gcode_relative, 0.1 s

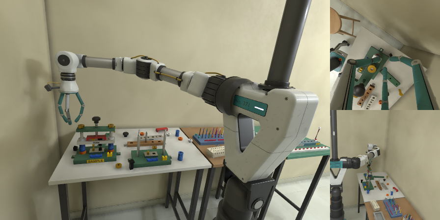R 637 -497 193, 0 1 -100, 5 -100 -1, 32, tips 0 -22 199, 20 11 200, -19 11 200. Base. Camera 424 340 515, -30 -91 -28, -96 28 10

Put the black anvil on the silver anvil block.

G91 G1 X-0.3 Y-6.6 Z-25.1 A-0.1 B0.0 C0.9 S31.8
